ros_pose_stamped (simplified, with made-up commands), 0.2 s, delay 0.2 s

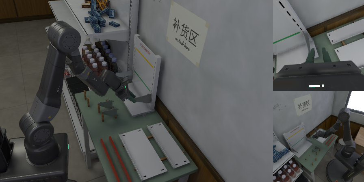R 550 220 996, 67 5 -74, -5 -99 -11, 26. Base. Camera 305 -817 1884, 19 76 -62, 98 -20 6
pose: {position: {x: 0.5500, y: 0.2197, z: 0.9958}, orientation: {x: -0.931, y: 0.043, z: -0.359, w: 0.044}}
gripper: {position: 0.0260}
base: {forward: 0.0000, left: 0.0000, turn_left: 0.000}

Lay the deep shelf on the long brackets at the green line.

pose: {position: {x: 0.5240, y: 0.1516, z: 0.9770}, orientation: {x: -0.935, y: 0.242, z: -0.259, w: 0.029}}
